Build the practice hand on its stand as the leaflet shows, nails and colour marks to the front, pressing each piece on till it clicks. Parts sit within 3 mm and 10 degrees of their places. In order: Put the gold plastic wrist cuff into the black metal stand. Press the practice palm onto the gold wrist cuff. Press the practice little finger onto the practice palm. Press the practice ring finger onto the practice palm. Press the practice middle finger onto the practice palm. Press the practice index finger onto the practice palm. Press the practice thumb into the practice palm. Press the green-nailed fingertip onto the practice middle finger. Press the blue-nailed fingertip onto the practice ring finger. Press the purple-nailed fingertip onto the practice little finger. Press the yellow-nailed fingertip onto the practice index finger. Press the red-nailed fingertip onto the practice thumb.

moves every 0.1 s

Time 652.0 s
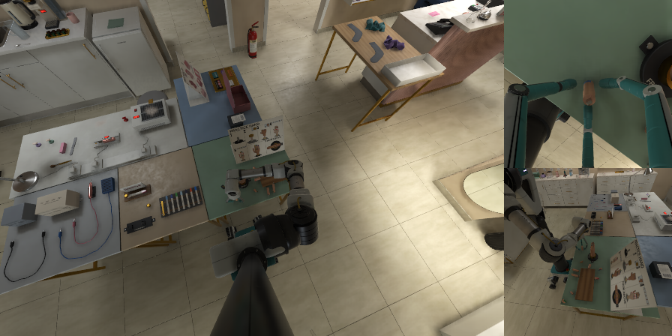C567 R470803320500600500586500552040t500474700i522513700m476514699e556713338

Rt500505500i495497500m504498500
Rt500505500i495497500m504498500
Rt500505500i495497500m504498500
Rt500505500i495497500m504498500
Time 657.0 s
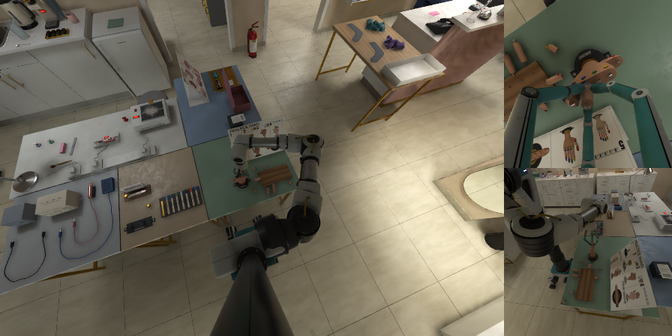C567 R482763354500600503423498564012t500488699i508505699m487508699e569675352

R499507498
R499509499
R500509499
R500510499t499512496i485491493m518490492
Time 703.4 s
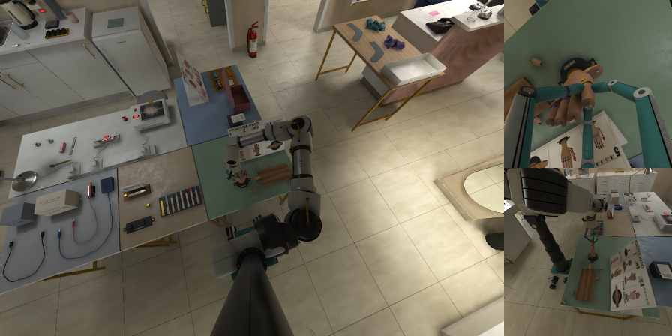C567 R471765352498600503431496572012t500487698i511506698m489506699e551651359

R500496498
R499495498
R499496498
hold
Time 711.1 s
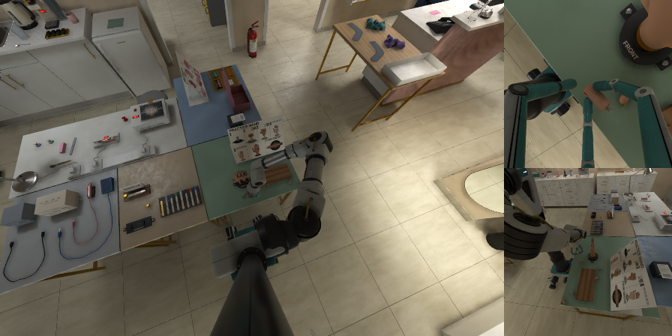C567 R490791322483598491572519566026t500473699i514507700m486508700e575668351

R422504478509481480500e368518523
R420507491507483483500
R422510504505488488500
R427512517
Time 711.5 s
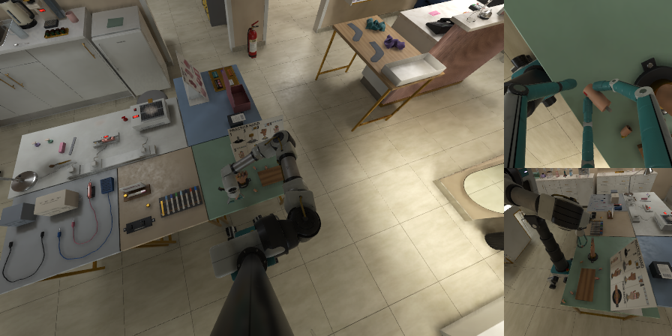C567 R468794320503600498561500579026t500473699i514507700m486508700e536674357

R436513528
R448514533
R463514529
R478512519
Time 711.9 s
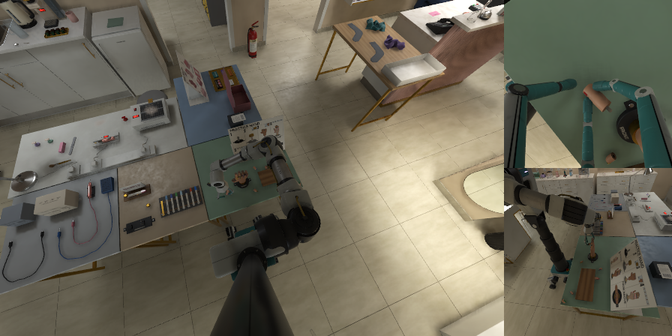C567 R452799330504600498560499580026t500473699i514507700m486508700e522679353

R489509509
hold
hold
hold
hold
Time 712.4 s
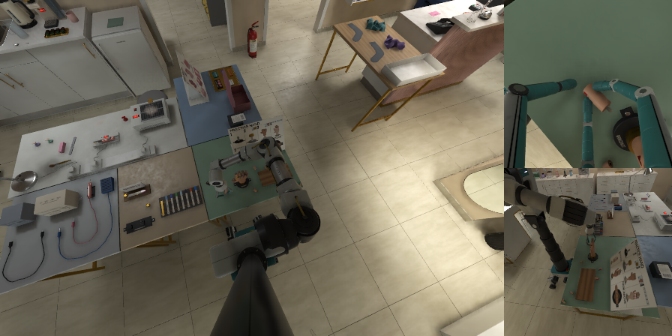C567 R450801332503600498560500580026t500473699i514507700m486508700e521681353

hold
R499501499500500499500
R499504499499500498500
R498505498
R497505497499500498500
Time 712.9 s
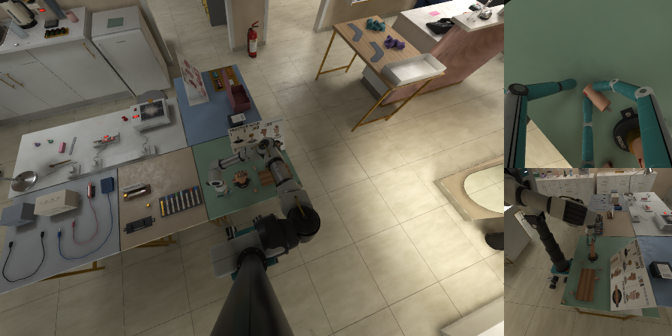C567 R450802332505600497560499580026t500473699i514507700m486508700e520682352

R496503495
R496502494
R495502493
R496502492
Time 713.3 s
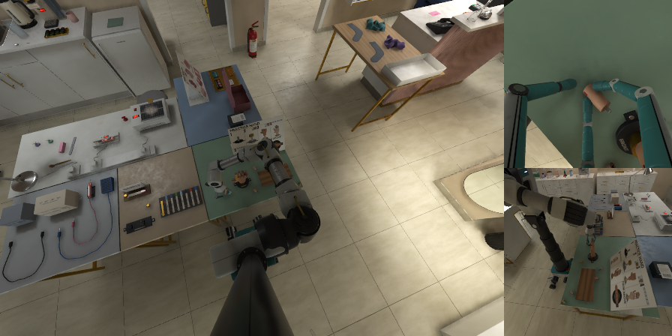C567 R449803330506600497560499580026t500473699i514507700m486508700e518683351

R496503492
R496504493
R497504494
R497504494
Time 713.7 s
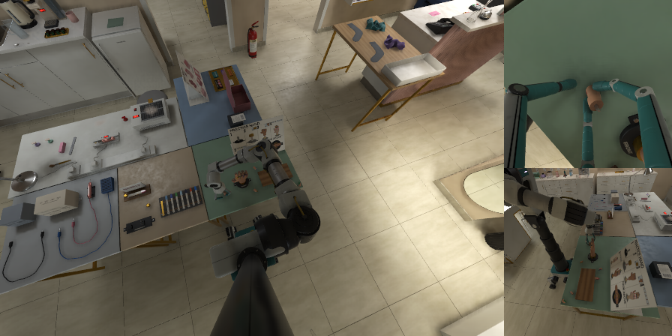C567 R448804329506600497560499580026t500473699i514507699m486508699e516684351

hold
hold
hold
hold
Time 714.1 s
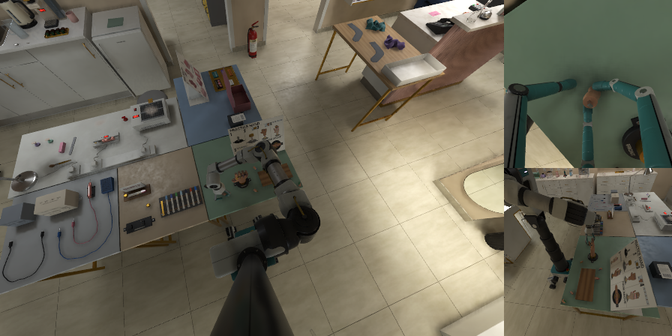C567 R447805328506600497560499580026t500473699i514507699m486508699e516685350

hold
R500498499i500501500m501500500
Ri499500500m500500501
Rt500499500i501500500m499501500
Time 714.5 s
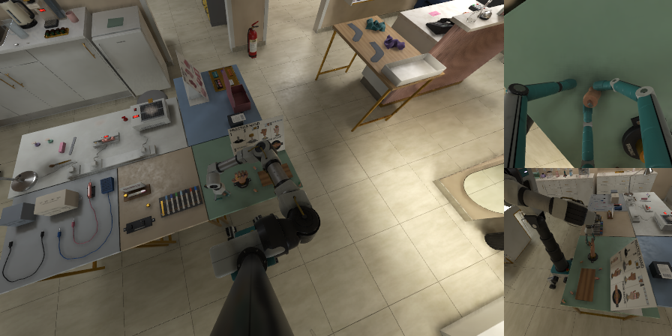C567 R447805328506600497560499580027t500473699i515507700m485508700e516684350

R499498499500499500500t500498500i501500500
R500498499499492500500t500497500i502501500m499501499
R501498500499482501500t500499500
R504499502499467502500t500502500i502502500m497502500
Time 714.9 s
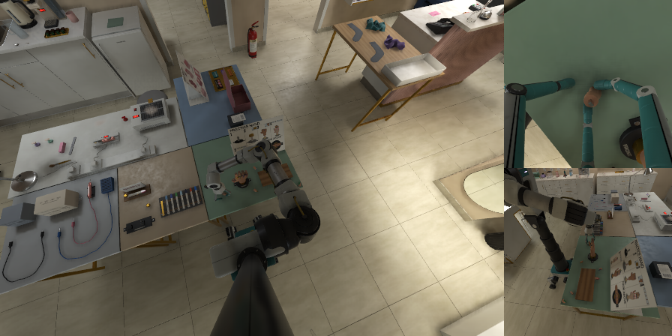C567 R448804328506600497554500584031t500471699i517508700m484509699e516684350

R505500503499453503500t500504500i505504500m494503500
R505500503499444504500t500504500m495503500
R503499503499439504500e502490504
R502499502499437503500i500501500
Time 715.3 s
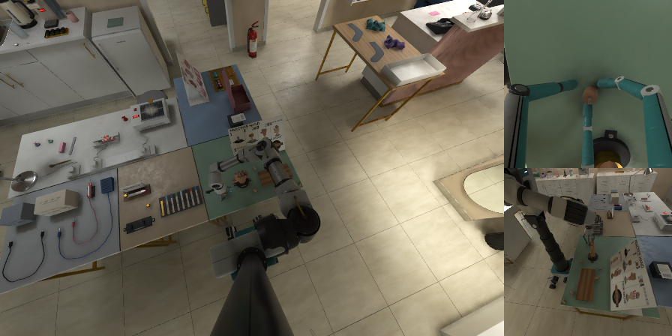C567 R449805329503600498501502600036t500475699i522512700m479512699e517682351

R501499501500436503500
R501500499500436502500
R500499499501439503500
R500499499501449502500
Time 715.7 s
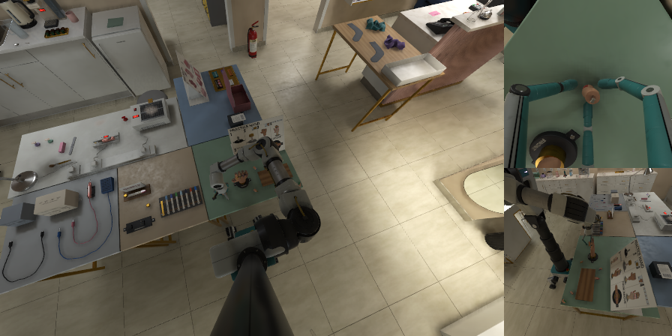C567 R449804330501600500436501577036t500476699i521512700m479512700e517679352

R500499499500461501500
R499499498500477501500
hold
R500499499500496500500
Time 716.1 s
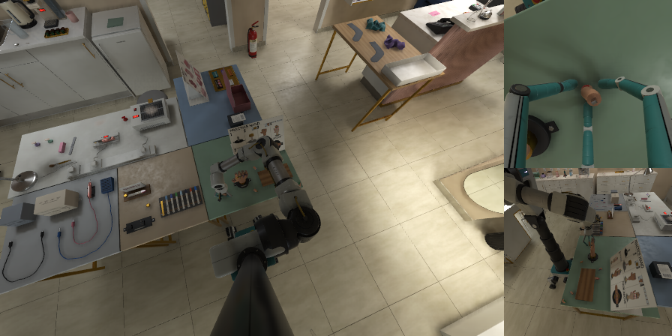C567 R449804330499600500414500551036t500476699i521512700m479512700e517678352

hold
hold
hold
R499500500500499500500
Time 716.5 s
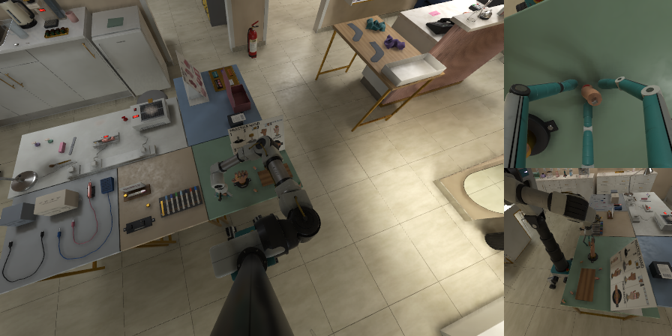C567 R449804330500600500414500550036t500476699i521512700m479512700e517678352

R498500502500498500500
hold
hold
R499499499501499500500
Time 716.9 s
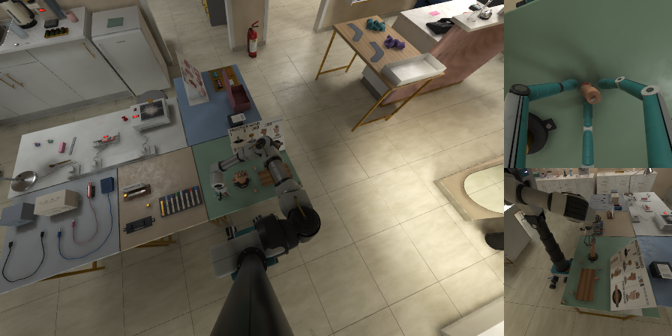C567 R449805331500600500413500549036t500476699i521512700m479512700e517678352

hold
hold
R499499499500500500500
hold
hold
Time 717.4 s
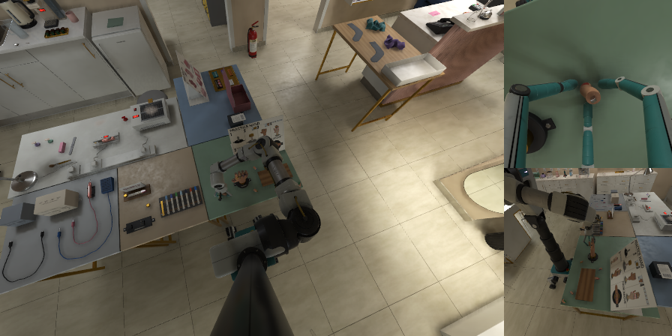C567 R449804331500600500412500548036t500476699i521512700m479512700e516678352

hold
Rt500505500i495497500m504498500
hold
R500499499t500505500i495497500m504498500
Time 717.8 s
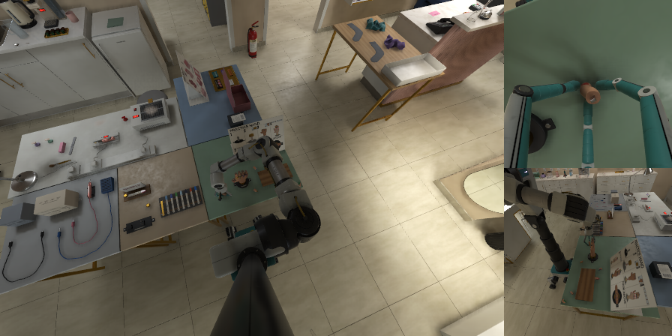C567 R449804331500600500412500548027t500480699i517510700m482510699e516678352

Rt500505500i495497500m504498500
Rt500505500i495497500m504498500
Rt500505500i495497500m504498500
Rt500501500i499499499m504497500
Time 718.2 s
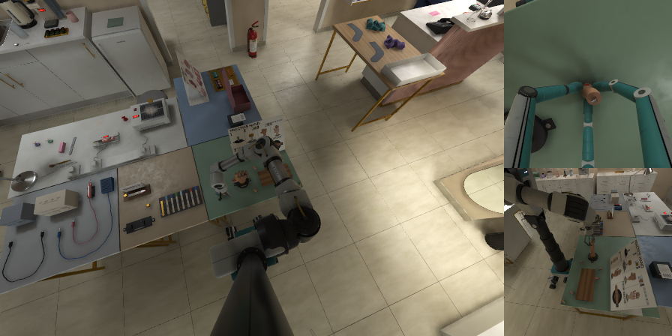C567 R449804331500600500412500548018t500485700i513507700m485508700e516678352

Rt500503499i495497498m504498499
Rt500509496i487492494m511493495
Rt500513496i483491494m514492494
Rt500512496i485491494m514492494
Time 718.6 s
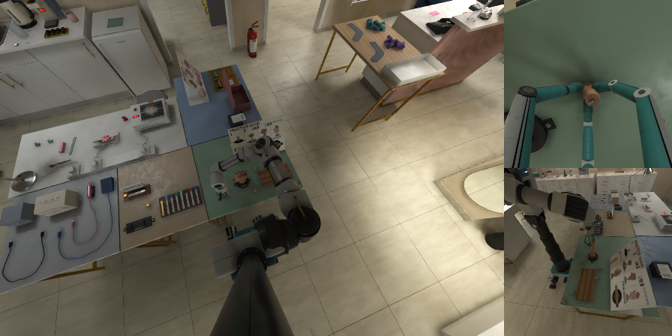C567 R449804331500600500412500548015t500486699i511507699m487508699e516678352

hold
hold
R499496499
R500491499
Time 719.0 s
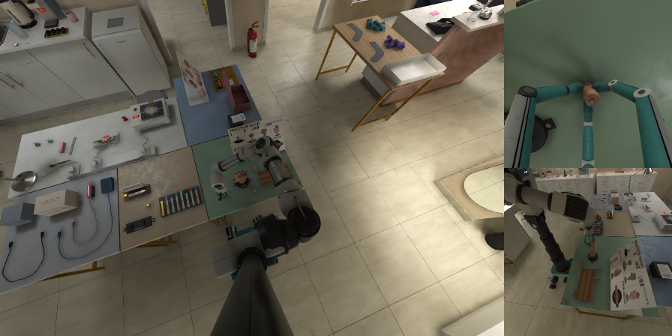C567 R449804331500600500412500548015t500486699i511506699m487508699e516678352

R501480501500502500500
R504468503501504499500
R508454509501507498500
R513444514502509497500
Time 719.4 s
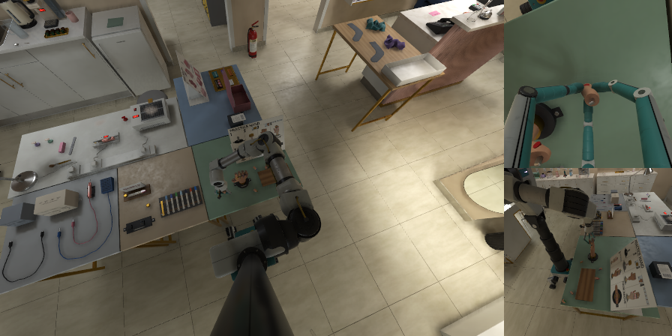C567 R450794332500600501415500552015t500486699i511506699m487508699e519672354

R518439521502511497500e523455511
R523439525502513497500
R526443529502513497500t500512496i485491494m514491494
R528451530502513497500t500511497m513491495
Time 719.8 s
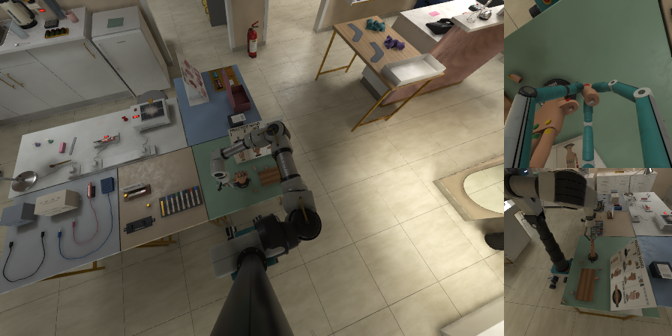C567 R458776341503600503423501563015t500486699i511506699m487508699e527658358

R525464528502510497500
R520477522502508497500
R512488513
hold
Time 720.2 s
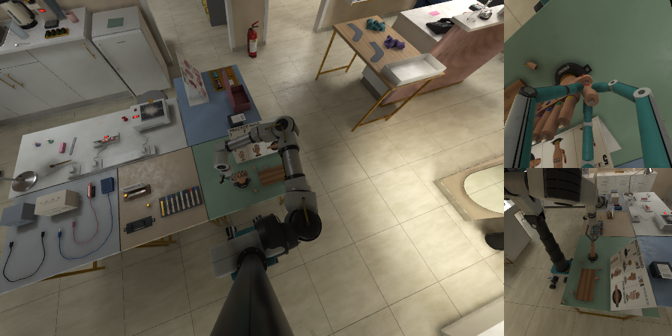C567 R464768348506600505428501570015t500486699i511506699m487507699e535652359

hold
hold
R499499499500500500500t500511496i486491495
hold
R500503499
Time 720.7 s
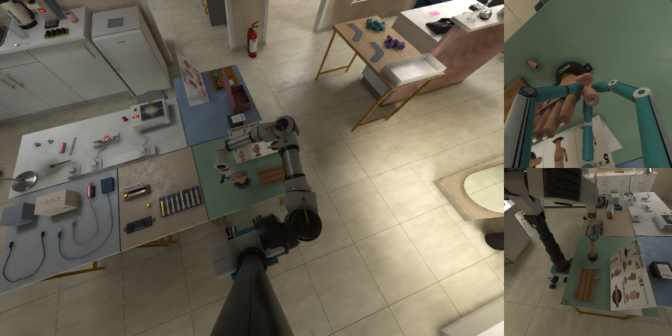C567 R464768349506600505429501570015t500486699i511506699m487507699e535651359

R500509498500501499500
R501515499500502498500
R501520499499502497500
R500520499499502497500
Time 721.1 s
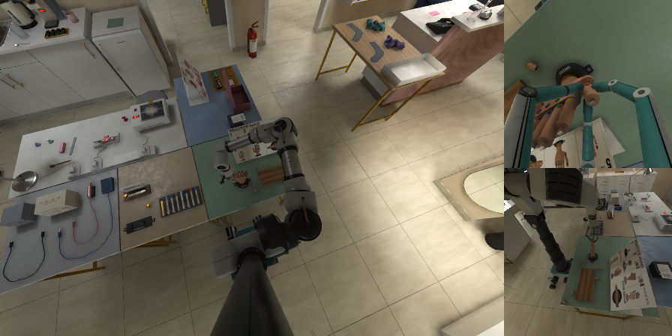C567 R465772349508600504430503571015t500486699i511506700m487507699e534654359

R500517499
R500512499
R500508499
hold
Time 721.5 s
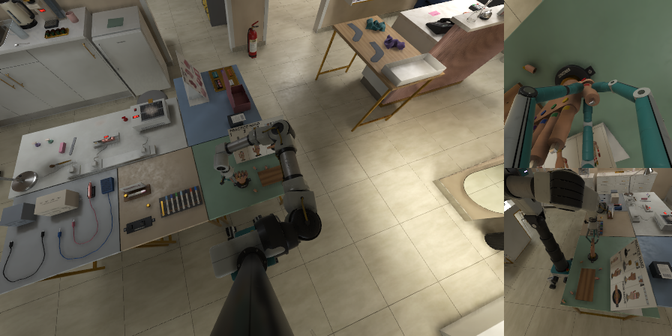C567 R465777349510599503431505572015t500486699i511506700m487507699e532658358

hold
R499500499
hold
hold
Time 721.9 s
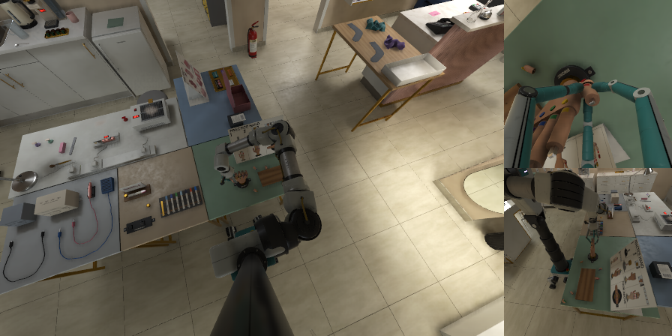C567 R465778349510599503431505572015t500486699i511506700m487507699e532658358

R499502499
R499504498
R500507498
R500509499
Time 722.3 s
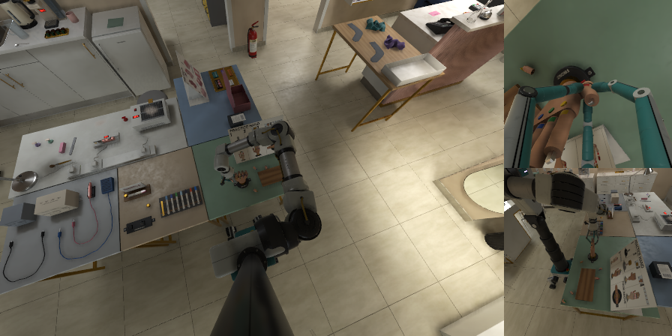C567 R465779349510599503431505572015t500486699i511506699m487507699e532659358

R500509499t500512496i485491494m515491494
R500510499t500514496i483490493m518490493
R500510499t500515495i482489492m519489492
Rt500516494i480489491m520488492
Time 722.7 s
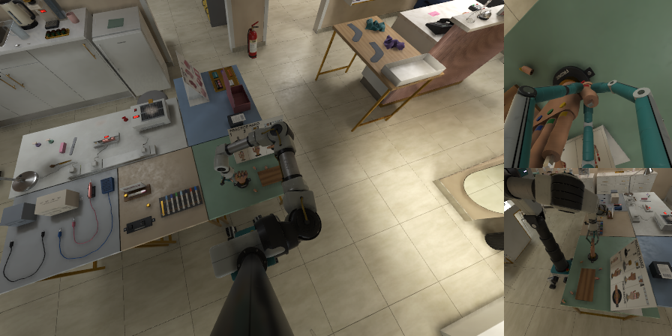C567 R464780349510599503431504572015t500486699i510505698m487508699e531660359

hold
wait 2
R501504499
R501501499
R501498499
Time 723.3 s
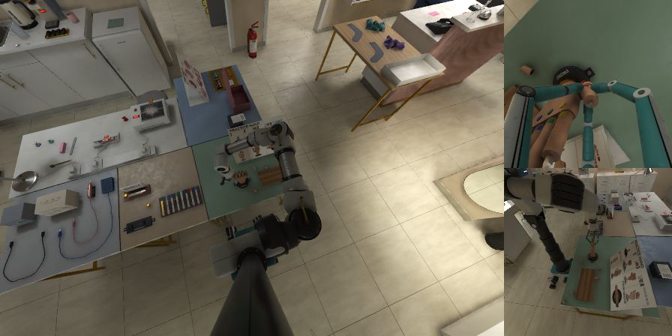C567 R465780349510599503430505572014t500486698i509506698m487508699e531660359

R500496499
R500496499
R500496498
Rt500516495i480487491m519488492
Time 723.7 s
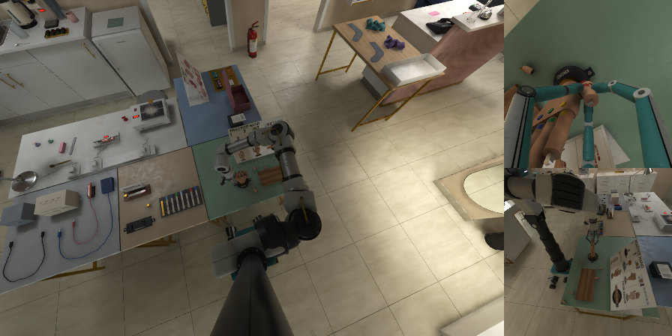C567 R465779349510599503430505572014t500486698i510506699m488508699e532659358

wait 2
R500499499t500512496i484490493m514490494
R500500499t500504499i494496498m505497498
R500501499t500499500i501500500m499500500
Rt500499500i501501500m499501500
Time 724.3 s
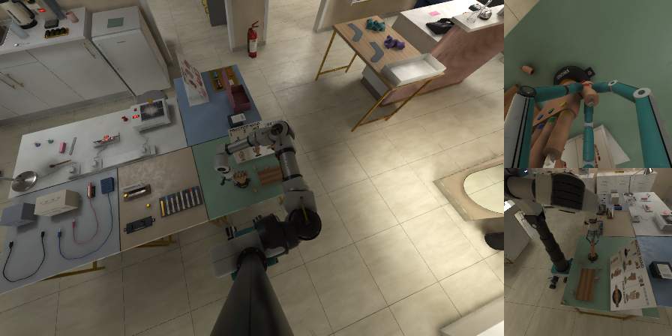C567 R465779349510599503431505572017t500485698i511507699m487509699e532659358

Rt500498500i501501500m499501500
Rt500498500i501501500m498501500
Rt500495500i505503500m496502500
Rt500495500i507503499m496501500
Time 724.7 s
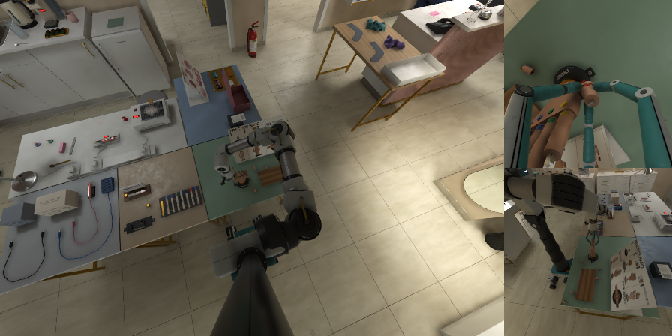C567 R465780349510599503431505572023t500481698i514509700m484511699e532659358

R499499498t500497501i505502500
R498496498t500496501i505502500m496501500
R496491498
R494482497e499487501
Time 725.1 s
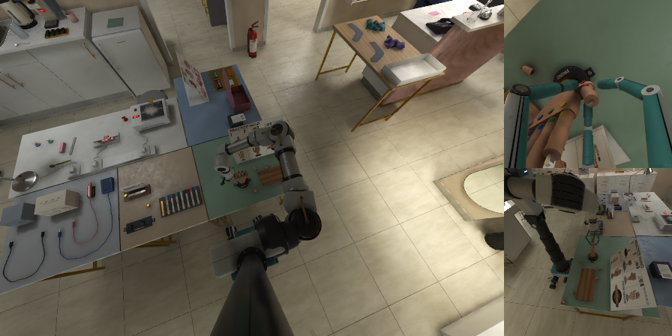C567 R465779349510599503431505572035t500476699i521512699m479512699e532659358

R492471497
R493461497
R495451498
R501446502501506500500
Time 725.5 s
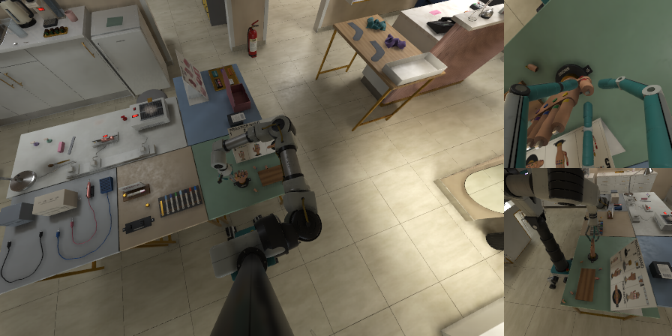C567 R463766348510599503431504572037t500475699i522512699m479512699e532649358

R510444507501515501500
R524448514502528502500
R541456521503542502500e553470497
R556469523504552502500
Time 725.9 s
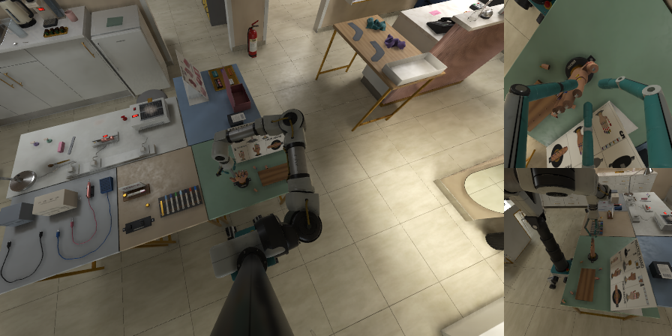C567 R469750352508600503450501587037t500475699i522512699m479512699e543640358

R566481523504559502500
R572493519504561503500
R574500516504562503500
R575507512504562502500
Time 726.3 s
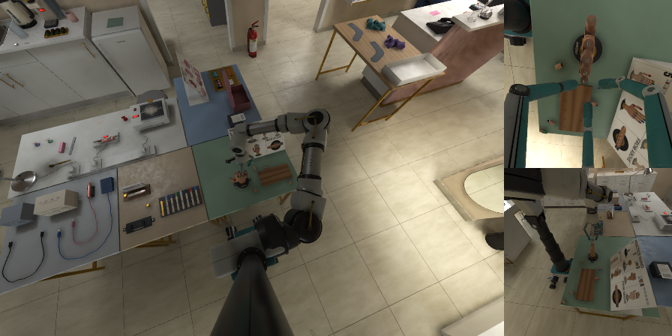C567 R491747359507600503514497599037t500475699i522512699m479512699e566637354

R574512509504562502500e576516474
R574517506504562502500e575521469
R574520504503562502500e573522464
R574523502503562502500e569527459
